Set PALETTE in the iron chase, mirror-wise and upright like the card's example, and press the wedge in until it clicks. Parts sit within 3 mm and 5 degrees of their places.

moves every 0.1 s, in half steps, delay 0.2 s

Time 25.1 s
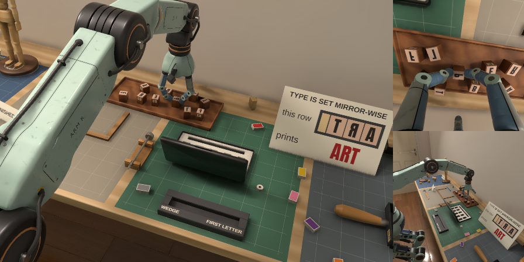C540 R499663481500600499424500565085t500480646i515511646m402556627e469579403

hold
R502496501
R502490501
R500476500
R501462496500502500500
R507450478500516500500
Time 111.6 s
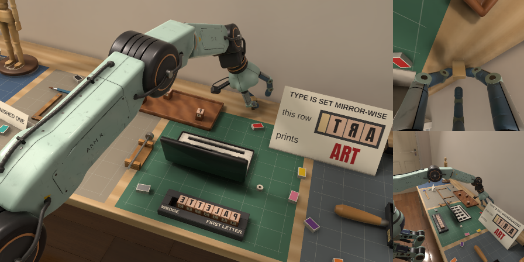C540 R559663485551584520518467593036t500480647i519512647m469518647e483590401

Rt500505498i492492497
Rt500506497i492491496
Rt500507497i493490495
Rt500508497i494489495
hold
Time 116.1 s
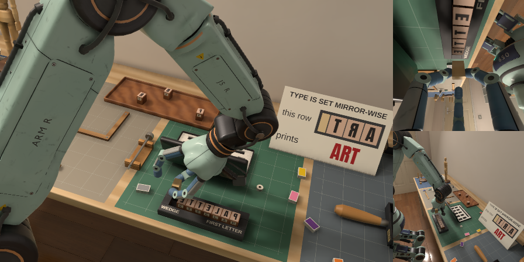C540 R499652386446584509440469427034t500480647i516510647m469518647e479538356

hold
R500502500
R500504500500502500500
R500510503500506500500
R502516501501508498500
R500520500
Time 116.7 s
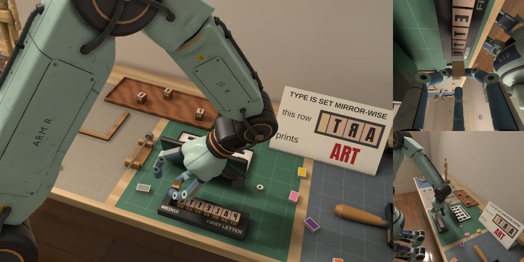C540 R499654386446584511438469428034t500480647i516510647m469518647e479538356

R498520499500502500500
R500522500
R500522500
R500520500
R502518501
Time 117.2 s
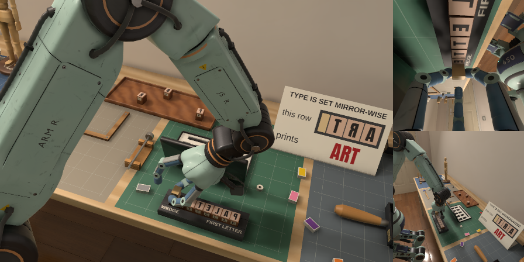C540 R499659386447584512436469429034t500480647i516510647m469518647e482540358

R502512501
R501506498
R501504498
hold
hold
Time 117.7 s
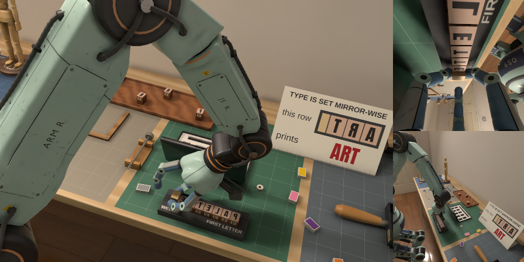C540 R499662386447584512436469429034t500480647i516511647m469518647e484542359

Rt500493500i506503500
Rt500488500i510506500
Rt500484499i511506499
Rt500493500i507504500
Rt500499501i500500501
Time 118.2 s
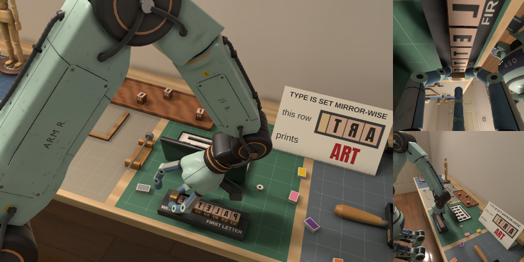C540 R499662386447584512436469429046t500471646i523515647m469518647e484542358

Rt500507502i496498501
Rt500512501i496497500
Rt500514500
Rt500507500
Rt500497500
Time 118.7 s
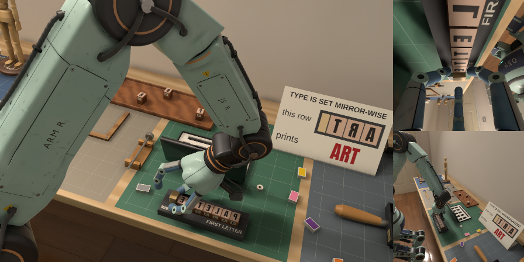C540 R499662386447584512436470429038t500481647i522514647m469518647e484542358

Rt500488499
Rt500486498
Rt500494499
Rt500499500i501500500
Rt500504502
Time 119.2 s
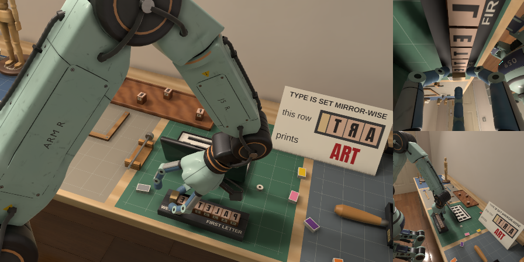C540 R499662386447584512436469429045t500470646i522513647m469518647e484542358

Rt500507502
Rt500509502
hold
Rt500499500
Rt500495499
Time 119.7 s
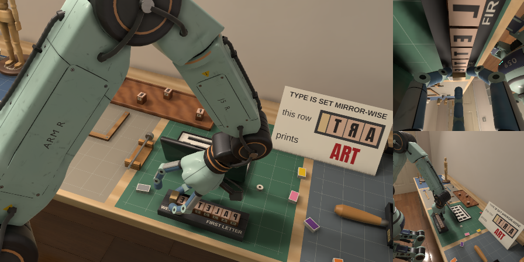C540 R499662386447584512436469429039t500479648i523513647m469518647e484542358

hold
Rt500497499
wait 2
Rt500499500
hold
R500498500498500499500
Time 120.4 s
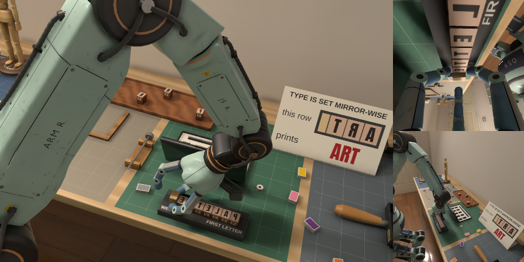C540 R499662386447584512436469429043t500474647i523513647m469518647e484542359

R500496500500500497500
R499492502499500492500
R499484502496500482500
R496476502493500472500
R494474501492500464500
R496474502490500460500
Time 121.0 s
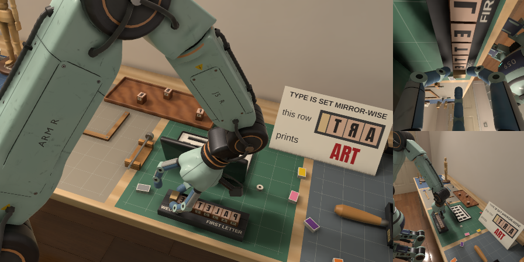C540 R500660386456589510433474430043t500474647i523513647m469518647e476536356

R496474502490500457500
R496474502490500460500
R497478500493498470500
R501486498499498482500
R502494497
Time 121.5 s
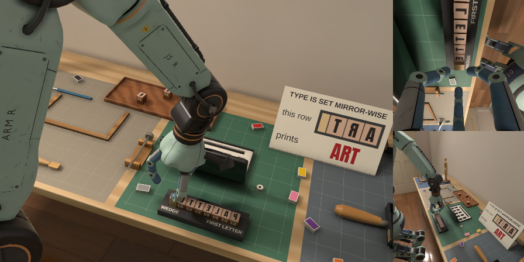C540 R499653386491600502428495431043t500474647i523513647m469518647e458527349

R501498498500500497500
hold
hold
hold
Rt500515500i490494501
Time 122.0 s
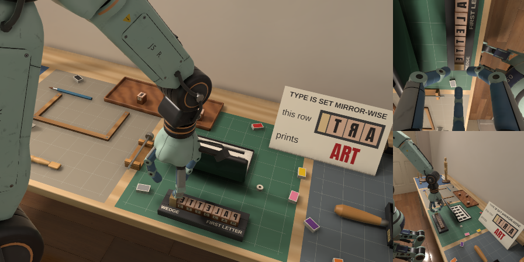C540 R500652386497600501428499431043t500474647i523513647m469518647e456526347

hold
Ri489494500
Ri493496499
hold
hold
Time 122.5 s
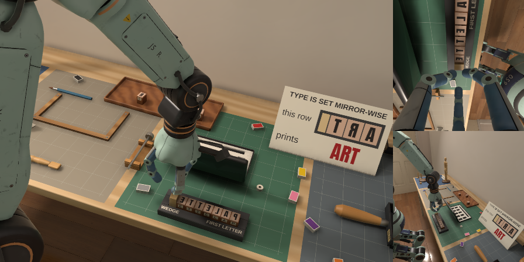C540 R500652386497600501428499431025t500488647i512507647m469518647e456527347

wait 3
R498502499
R498504499500498503500
R500510500500492503500
R501518498500488503500
R500522497501488506500
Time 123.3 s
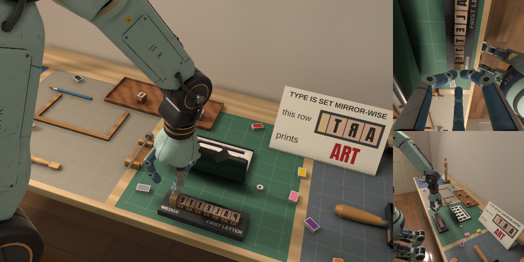C540 R500653386496600501430498429024t500488647i510506647m469518647e457527348

R500522497501490506500
R501520498
R500516500
R500514500
R498518499
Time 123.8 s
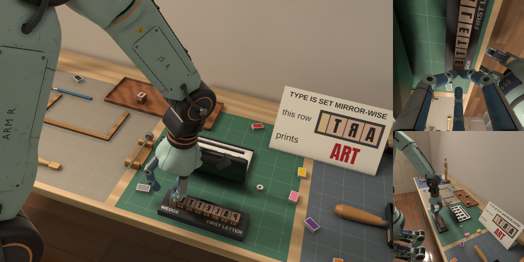C540 R500658385493600501435496424023t500489647i510506647m469518647e461529351

R497522500t500499500
R497526500t500497501i502499501
R497528500t500496502i503498502
R498530499t500494504i504498504
Rt500493505i503495504
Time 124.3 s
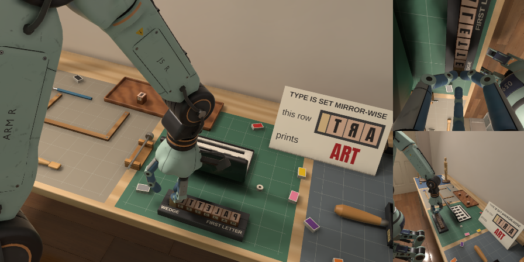C540 R500659385494600502435497424022t500490645i509507645m469518647e461529352

hold
hold
R497532500
hold
R499528502
R499522502
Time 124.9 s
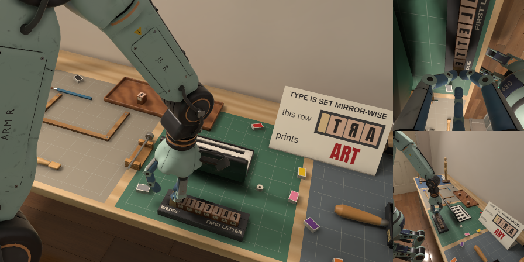C540 R500658385494600502435498424022t500489647i509505647m469518647e461529351

R499506502
R499488502
R500470503t500501498i502503498
R500460500
R500470497t500504497i499503498
R500484500t500501500
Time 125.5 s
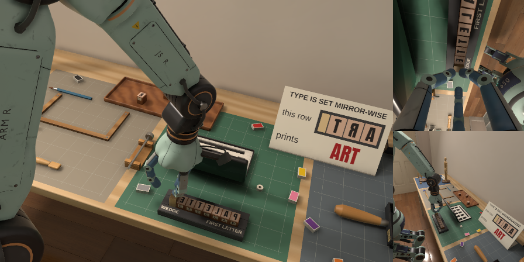C540 R499653385493600501435496424024t500488647i510505646m469518647e458527348

Ri500500501
hold
R500500500
hold
Rt500489500i510506500
Rt500485500
Ri510506500
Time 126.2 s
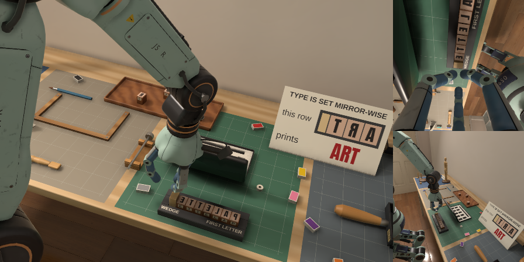C540 R499651385493600501435496424026t500486647i512507647m469518647e457527347

Ri507504500
Ri504502500
hold
hold
hold
hold
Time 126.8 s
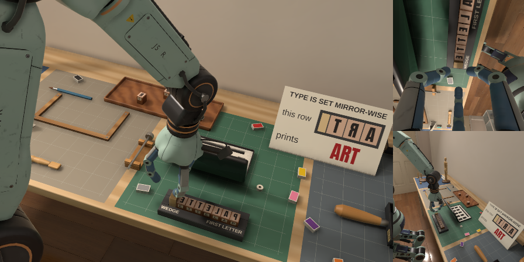C540 R499651385493600501435496424043t500474647i523513647m469518647e457527347

hold
R500502500
R500506500500502500500
R499512502500506503500
R496516502502508504500
R496520502501512506500
R497524500502514507500
R499528502502512507500
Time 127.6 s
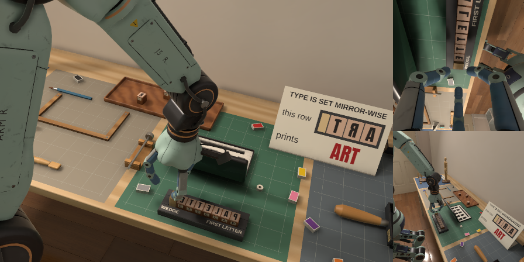C540 R499654386490599502430495428043t500474647i523513647m469518647e459528349

R499528502500508503500
R499528502499504502500
R497522500
R498516499
R500508500
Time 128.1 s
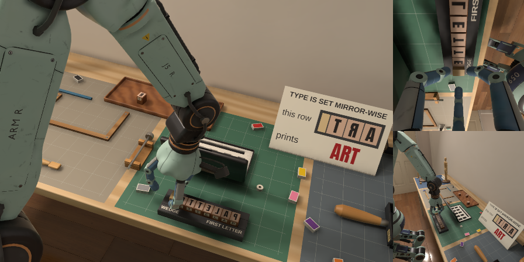C540 R498662386487599504426492433043t500474647i523513647m469518647e464531354

hold
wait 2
Rt500507500i494496500
hold
hold
Rt500504500i497498500
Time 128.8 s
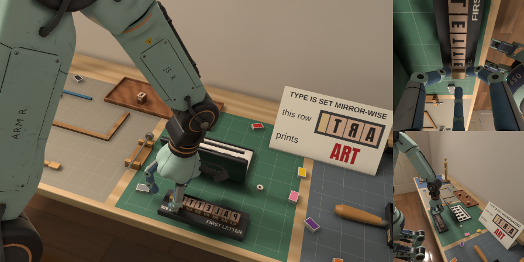C540 R498662386487599504426493433037t500478647i520511647m469518647e465531354

Rt500505499i495498499
Rt500507498i493497498
Rt500508497i492496497
Rt500508496i491494496
Rt500509495i491493495
Rt500509494i491491494
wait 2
R500496500
R500494500
R500494500
R498492499
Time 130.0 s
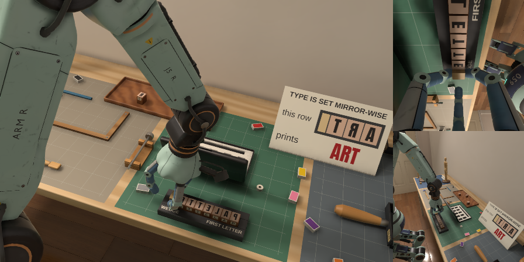C540 R498663386487599504426492433034t500480646i517511647m469518647e465531354

hold
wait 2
R500496500
R500494500
R500492500
hold
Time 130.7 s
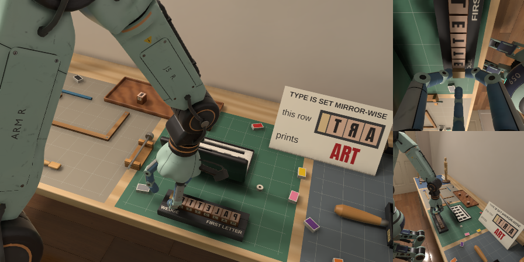C540 R498662386486599504426492433034t500480646i517511647m469518647e464531354

R500494500
R500492500
hold
hold
R500496500t500500501i500499500
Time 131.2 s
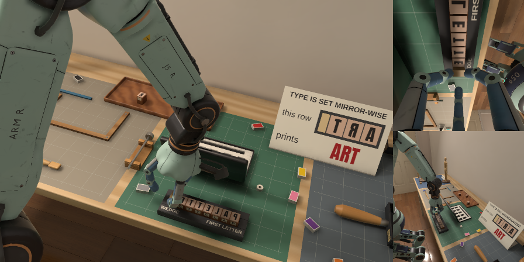C540 R498661386487599504426493433034t500481645i517511647m469518647e464530353

R500490500
R500472500t500499500i501500500m499501500
R503454500t500498499i502501500m497502500
R516438495t500487500i513507500m491505500
R531428489t500474501i523513500m482510500
R551436483t500465501i531517500m474515500
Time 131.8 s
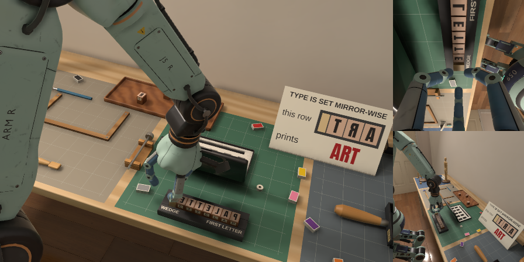C540 R499653386487599504426493433038t500478646i519512647m468519647e459527348

R563450480500500500500t500465500i531517499m472516499
R560468481m483510499
R548482484m495503499
R530490490m504497499
R514496495i502501500
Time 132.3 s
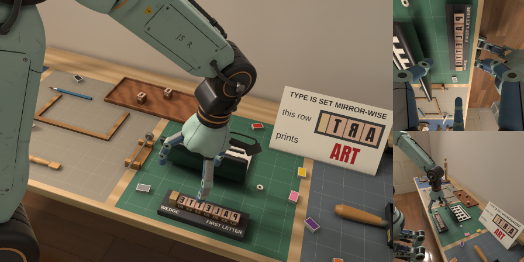C540 R513639381487599504426493433120t500434647i556533647m436537647e460527346

hold
R501500498
hold
hold
hold
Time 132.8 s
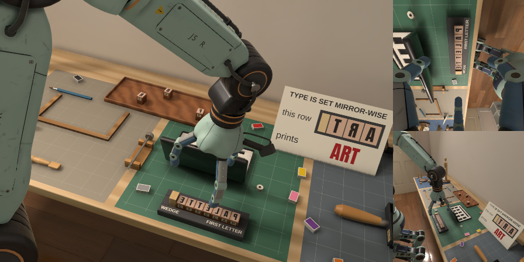C540 R516638380487599504426493433120t500432647i559534647m441534646e460527346

hold
hold
hold
hold
hold
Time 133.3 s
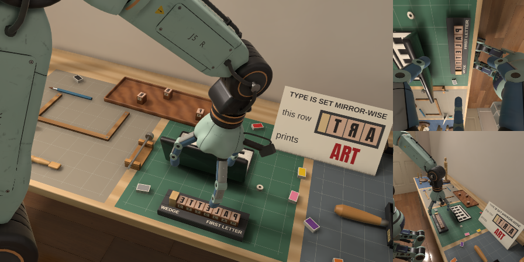C540 R516638380487599504426493433120t500432647i559534647m441534646e460527346

done
